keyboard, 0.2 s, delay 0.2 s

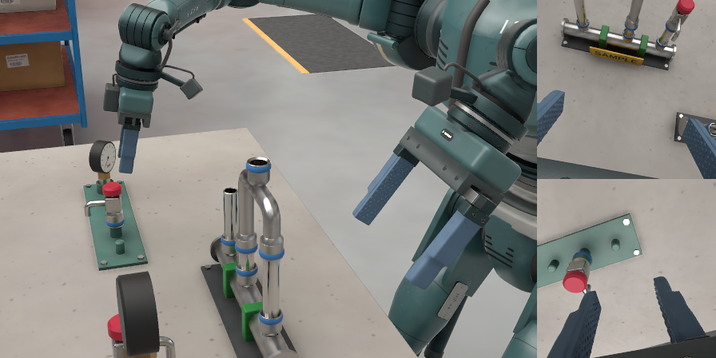R -220 486 1100, -20 98 -6, 20 -2 -98, 50. L 118 353 617, -57 80 -17, -28 0 96, 110. Base. Camera 669, 0 43 90, 100 -1 0

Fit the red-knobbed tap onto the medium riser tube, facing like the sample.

R> a26 f15 w21 i1 l4
